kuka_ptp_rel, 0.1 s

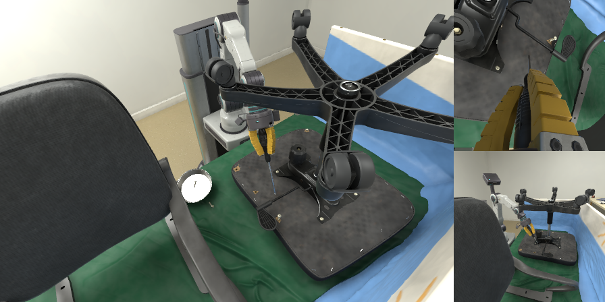R joints 18 -1 118 29 -58, 456 -125 957, 53 -17 -83, 51 -72 47, 16. Torso joints 316. Camera 837 -494 1549, -59 33 -74, 56 82 -9

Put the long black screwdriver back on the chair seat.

PTP_REL {A1 0.02, A2 0.04, A3 0.47, A4 1.11, A5 -0.10}
GRIP(4.3)
